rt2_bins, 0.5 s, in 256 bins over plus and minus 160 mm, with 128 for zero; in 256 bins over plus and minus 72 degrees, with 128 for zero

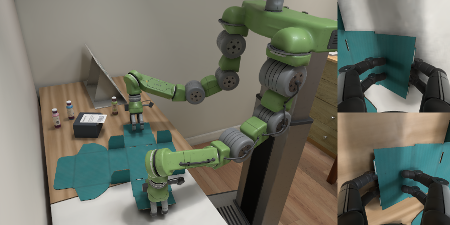R 524 -214 5, 0 28 -96, 1 96 28, 30, tips 18 -23 131, 18 23 130, -18 23 131, -18 -23 131. L 530 261 5, -1 -28 -96, 1 96 -28, 30, tips 18 23 130, 18 -23 131, -18 -23 131, -18 23 131. Base. Camera 672 935 773, -23 -84 -50, -97 25 2

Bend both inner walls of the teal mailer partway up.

0 129 161 156 132 125 128 195 128 128 128 128 128 128 128 128 128 128 128 128 128 97 156 124 126 128 194 128 128 128 128 128 128 128 128 128 128 128 128 128 128 128
